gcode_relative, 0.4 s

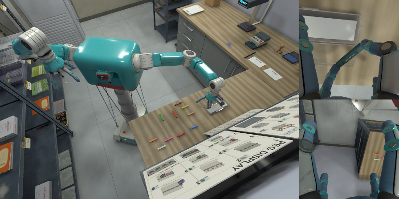R 353 -24 501, 0 0 -100, 0 100 0, 126, tips 0 -73 123, 72 0 123, 0 72 123, -72 0 123. L 60 738 61, 5 -1 -100, 100 1 5, 56, tips 0 34 123, 87 0 116, 0 -35 123, -80 0 119. Base. Camera 721 554 1027, -52 -21 -83, -26 96 -8

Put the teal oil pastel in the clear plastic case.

T2 G91 G1 X-70.6 Y51.5 Z-8.5 A0.2 B-1.2 C26.5 S41.0
